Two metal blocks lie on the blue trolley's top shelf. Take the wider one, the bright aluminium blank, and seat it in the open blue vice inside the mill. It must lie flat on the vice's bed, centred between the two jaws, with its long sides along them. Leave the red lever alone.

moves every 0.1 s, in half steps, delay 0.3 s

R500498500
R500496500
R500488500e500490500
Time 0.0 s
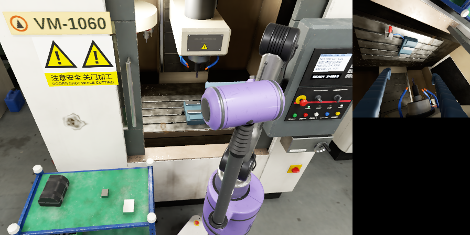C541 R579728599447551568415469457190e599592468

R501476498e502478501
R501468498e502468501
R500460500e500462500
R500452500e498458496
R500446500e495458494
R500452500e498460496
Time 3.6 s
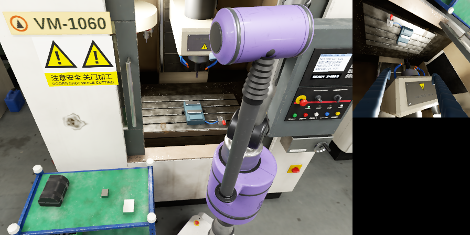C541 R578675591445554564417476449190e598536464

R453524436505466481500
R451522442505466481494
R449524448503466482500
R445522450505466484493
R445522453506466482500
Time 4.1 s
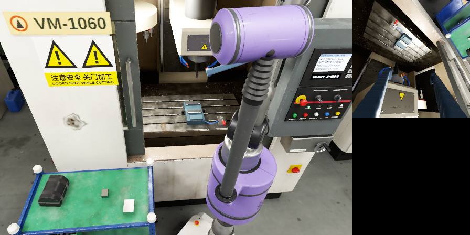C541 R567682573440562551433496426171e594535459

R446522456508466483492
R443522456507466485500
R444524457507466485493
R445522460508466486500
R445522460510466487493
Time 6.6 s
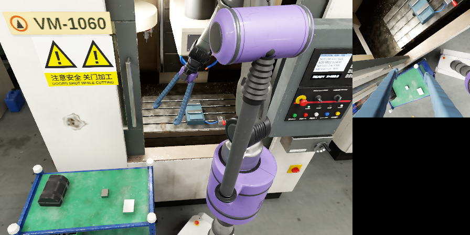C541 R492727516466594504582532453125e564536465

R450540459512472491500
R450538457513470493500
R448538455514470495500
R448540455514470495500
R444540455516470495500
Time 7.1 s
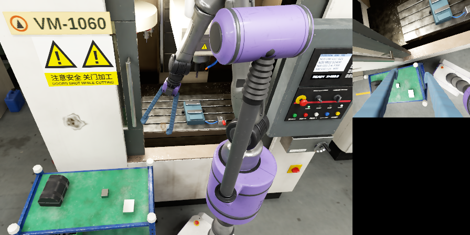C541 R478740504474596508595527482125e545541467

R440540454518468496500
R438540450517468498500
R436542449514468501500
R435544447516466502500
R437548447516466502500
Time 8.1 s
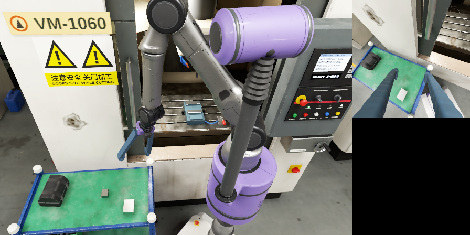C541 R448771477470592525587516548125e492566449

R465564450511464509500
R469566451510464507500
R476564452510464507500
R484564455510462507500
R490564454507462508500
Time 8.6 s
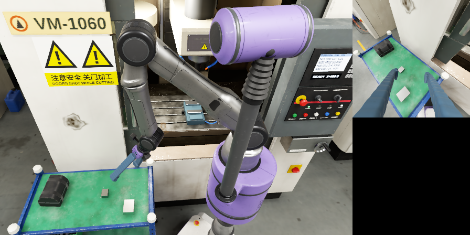C541 R437788464459588524567512573125e473584439

R493564457505462506500
R499560459505462506500
R503558460507462508500
R509556459507462508500
R512552461504464508500
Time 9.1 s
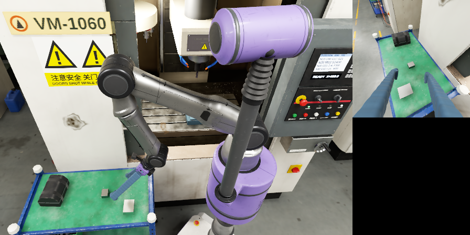C541 R434808450447584514534506594125e452618433

R515546464504466508500
R514540468505468506500
R512528474502476504500
R511516483500486503500
R506508492500492503500
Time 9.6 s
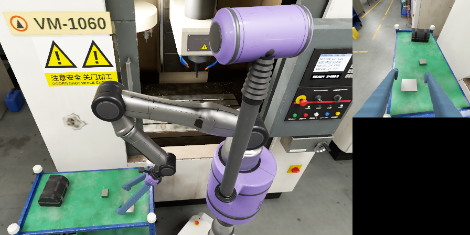C541 R436821440440580502504501600125e444641436

hold
hold
hold
hold
hold
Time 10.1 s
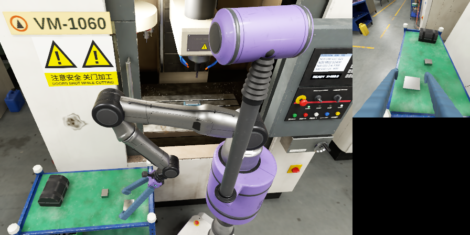C541 R438825437438579497494499600125e442652440

R503494500
hold
hold
hold
R499508504500500500496
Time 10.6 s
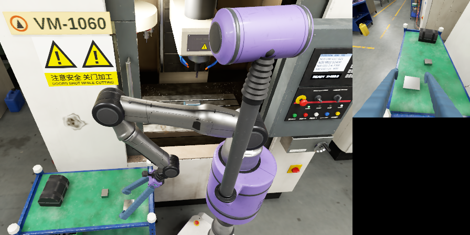C541 R438824437438579496494500600125e442652440

R500518507500500500482
R500526510
R501530508498502499492
R501526506
R502518501500500500500
R501510498
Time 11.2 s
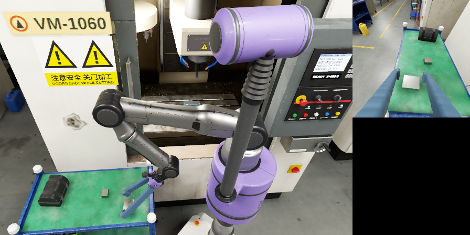C541 R438829438439579497494500600102e441658443

R500504497
hold
R501498498500500500497
R502496501500500500460
R502496501500500500460
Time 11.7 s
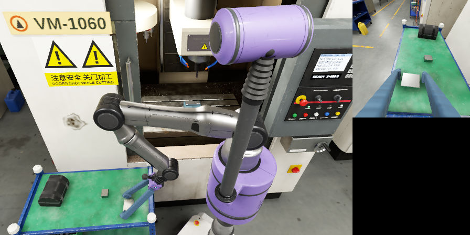C541 R437834439439579496495500600099e440661444

R501498498500500500472
hold
hold
hold
hold
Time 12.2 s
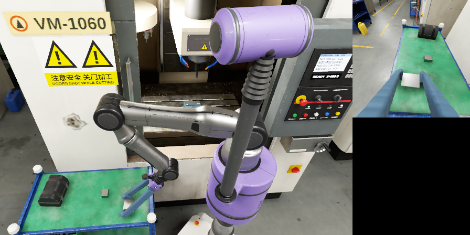C541 R437834439439579496495500600079e440661444

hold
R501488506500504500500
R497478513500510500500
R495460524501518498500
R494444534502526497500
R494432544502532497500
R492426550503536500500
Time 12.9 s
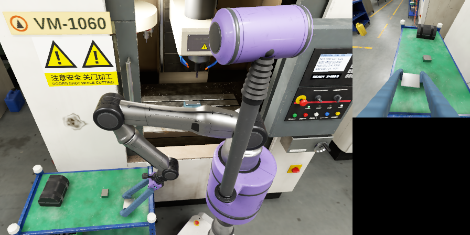C541 R437831441439579499500501600079e441656441

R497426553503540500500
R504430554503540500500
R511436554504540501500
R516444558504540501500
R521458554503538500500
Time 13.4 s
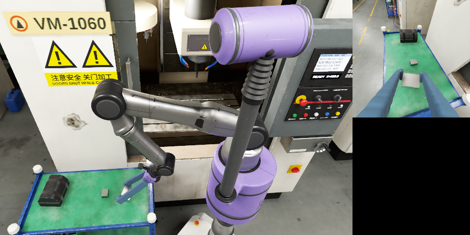C541 R435813454443580518530500595079e448630430

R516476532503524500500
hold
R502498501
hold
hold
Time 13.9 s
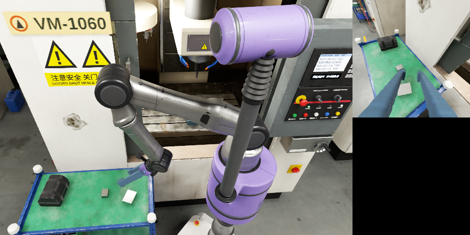C541 R438803466450579534555500583055e453618425

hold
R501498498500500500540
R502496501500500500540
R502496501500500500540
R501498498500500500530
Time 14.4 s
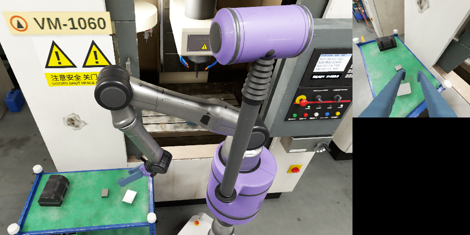C541 R438803466450579535556499583057e453618424

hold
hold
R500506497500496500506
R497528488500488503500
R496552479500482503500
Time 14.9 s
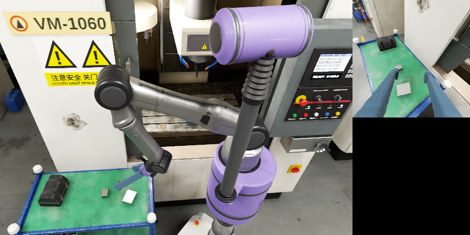C541 R439803466450579535556499583120e453618424

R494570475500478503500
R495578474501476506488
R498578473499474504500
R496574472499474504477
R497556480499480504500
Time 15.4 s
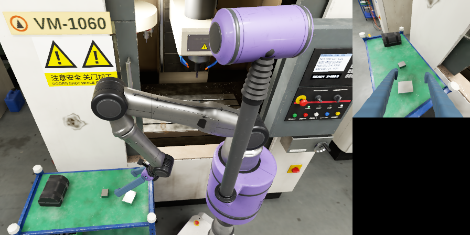C541 R437816461445578528544498590126e445641427

R501538488498488503496
R502522494
R501510498499498502500
R503504500
hold
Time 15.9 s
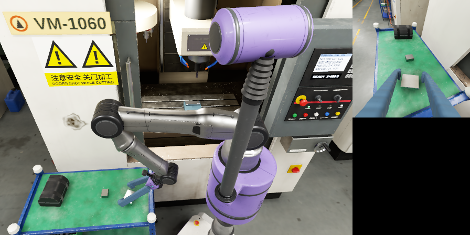C541 R437833456439577519529499596097e440663434

hold
R500498500500500500460
R500498500500500500460
R501496498500500500465
hold
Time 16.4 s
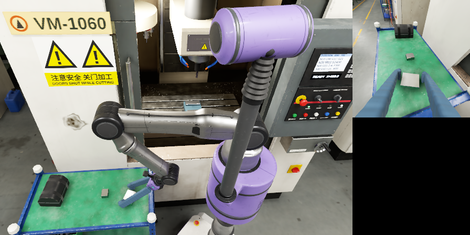C541 R437834456438576518528500596097e440664434

hold
hold
hold
R500496500
hold
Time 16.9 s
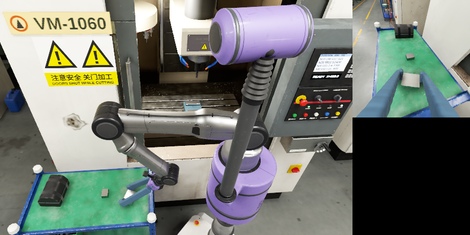C541 R437834456438576518528500596079e440664434

hold
hold
hold
hold
hold
hold
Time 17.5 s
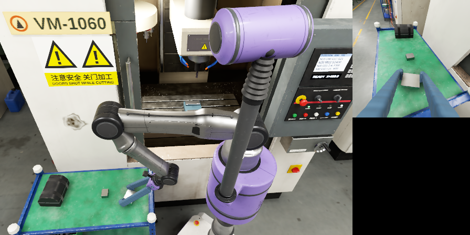C541 R437834456438576518528500596079e440664434

R505486504500504500500
R509472512500510500500
R511456521500518497500
R515444529500526497500
R519432537501532498500
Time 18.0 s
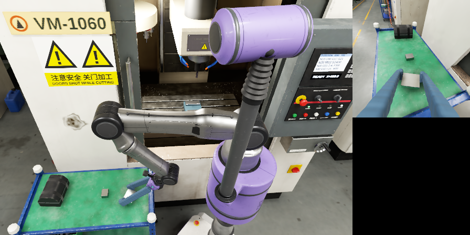C541 R437831458439576520531500595079e441662433

R524426541503536500500
R529428548503538500500
R535432550503538500500
R538436552503538500500
R541442554503540500500
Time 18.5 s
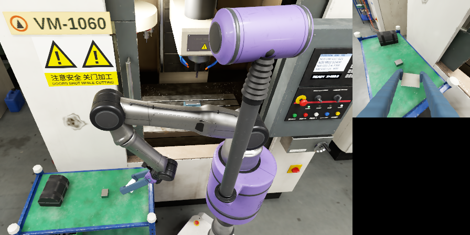C541 R443815468448577536557500582079e446638424

R547446556503540500500
R553452559503538500500
R558458562501538498500
R563460566501538498500
R568464569501538498500
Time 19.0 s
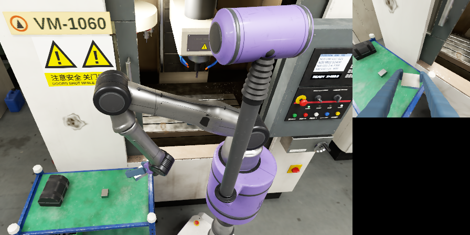C541 R454800484464577553582499557079e453619423

R570466574500538497500
R570470576500536497500
R569474581498534499500
R568476582498530499500
R567478584500526497500
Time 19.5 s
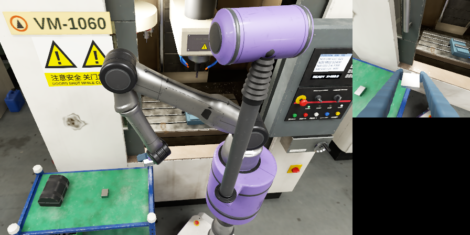C541 R470792502483577561596498529079e457608434

R564480587500522497500
R560482586501520498500
R556484588500516500500
R553484591500512500500
R552484593500508500500
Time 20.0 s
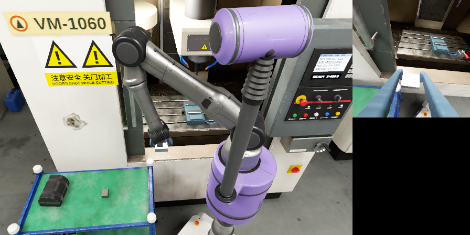C541 R488788526500579561600497504079e465599463

R551486592502506501500
R547486594
R544488594503502502500
R544490594503500502500
R543490596503498502500
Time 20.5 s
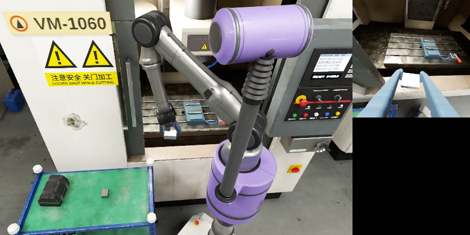C541 R503785554506580560600497495079e483593500

R543490596503496502500
R543490596503496502500
R541492597505494504500
R543494596503494502500
R545498595503494502500
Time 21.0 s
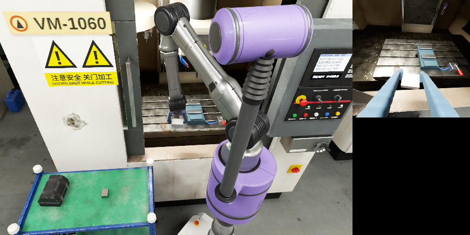C541 R515784582503579561600499496079e504592526

R547500594504494501500
R548502592504494501500
R546506591504494501500
R550510589503494500500
R552514587503494500500
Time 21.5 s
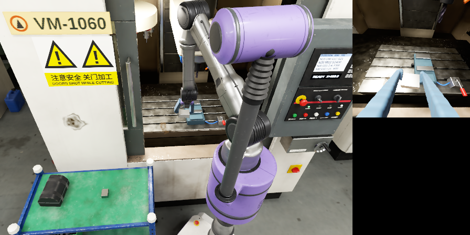C541 R527785609498578563600501502079e528594544

R553520586501494498500
R553520586501494498500
R547518574503494500500
R537514561
R526510542502496501500
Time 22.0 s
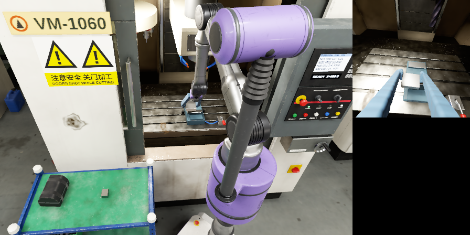C541 R541791634495577563600500508079e549601557

R515504527
R509498512
hold
hold
hold
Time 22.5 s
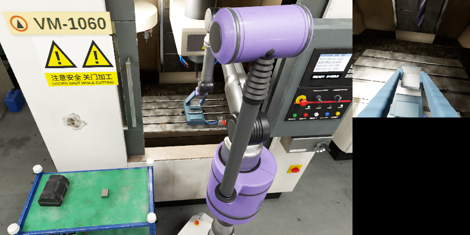C541 R547795646493577564599500511079e558606563

hold
R498500506
R497506513
R498516516
R496522515
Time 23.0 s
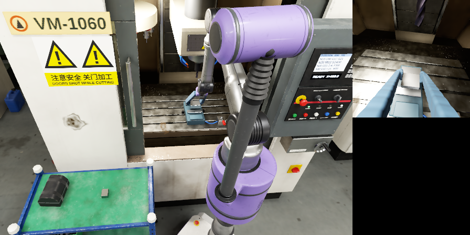C541 R547795646493577564599500511079e557607563

R498522509
R500520500
R502514497
R501508498
R501506498
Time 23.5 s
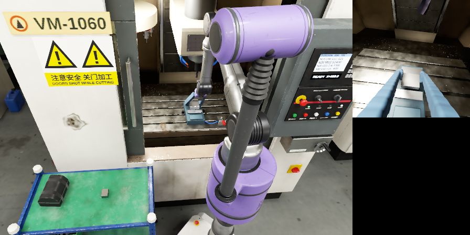C541 R546802649493577564599500511079e556613566

R502502497
hold
hold
R501494498500500500500
hold
hold
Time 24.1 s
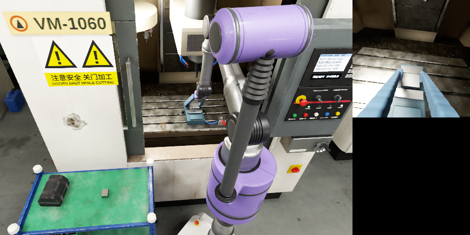C541 R546804649493576564599500511079e556616567

hold
hold
R501496498500500500523
hold
R501498498
hold
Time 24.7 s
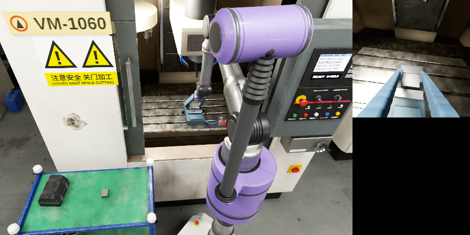C541 R546804650493576564599500511081e556616567

R501494496500500500524
R502484491
R502470481
R504450465
R506432452
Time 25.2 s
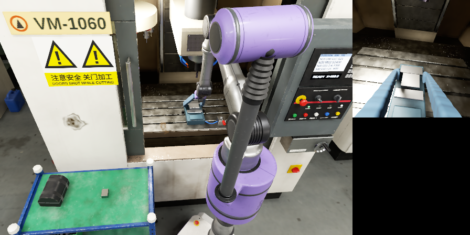C541 R546803649493576564599500511126e556614567

R508428440
R509432432
R509438426
R508442420
R510446417
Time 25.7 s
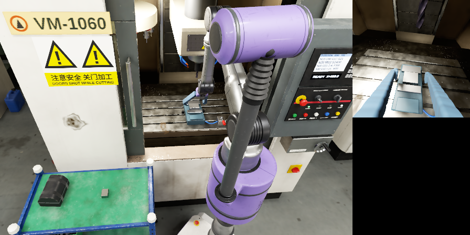C541 R547790639493576565599500511127e557602560

R509454419
R508464428
R507472442
R506482456
R505488474
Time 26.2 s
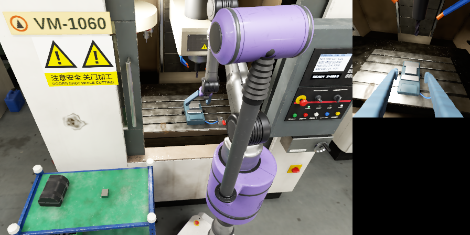C541 R550774615493576565599500511127e557584547

R501494488
hold
hold
hold
hold
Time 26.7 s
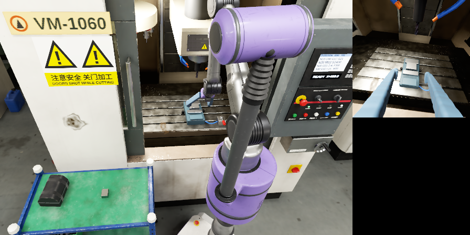C541 R550770607493576564599500511127e556582544

hold
hold
hold
hold
hold
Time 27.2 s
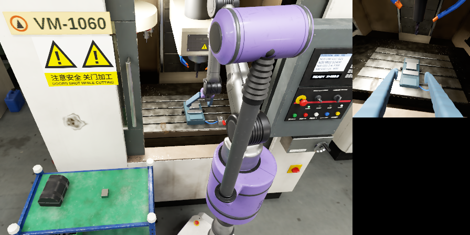C541 R550770607493576564599500511127e556581544

hold
hold
hold
hold
hold
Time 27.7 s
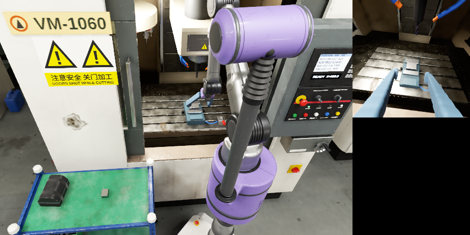C541 R550770607493576564599500511127e556581544

done
